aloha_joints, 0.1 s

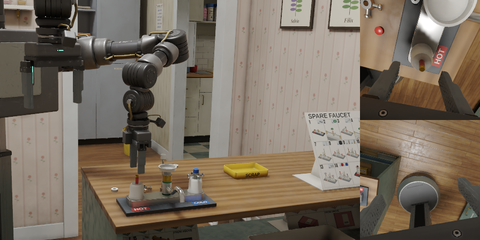R joints 130 6 -128 71 -74 47 148, 600 -157 397, 0 0 -100, 0 -100 0, 110. L joints 101 35 -115 119 -70 -1 -122, 451 240 134, 0 0 -100, 91 -41 0, 60. Torso joints 768. Base. Camera 1433 -717 550, -64 75 -19, 76 65 4
[1.759, 0.608, -1.999, 2.083, -1.215, -0.020, -2.123, 0.54, 2.261, 0.113, -2.233, 1.239, -1.289, 0.824, 2.580, 1.00, 0.768, 0.000, 0.000, 0.000]

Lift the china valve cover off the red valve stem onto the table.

[1.757, 0.598, -1.997, 2.074, -1.214, -0.019, -2.148, 0.54, 2.262, 0.113, -2.232, 1.241, -1.289, 0.824, 2.581, 1.00, 0.768, 0.000, 0.000, 0.000]
